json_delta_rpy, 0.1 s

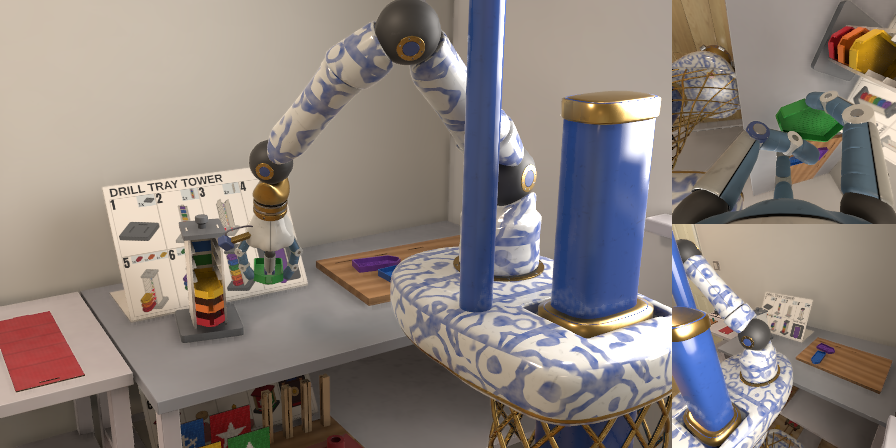R 306 338 160, 30 -8 -95, 86 -40 31, 53, tips 0 28 103, 33 17 147, -33 17 147. Base. Camera -951 909 688, 83 -47 -29, -50 -87 -2

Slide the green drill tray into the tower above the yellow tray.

{"arm": {"position": {"x": 6.9, "y": 21.3, "z": -4.8}, "rotation": {"roll": -0.9, "pitch": -0.3, "yaw": 2.3}, "grip": 0.26}}
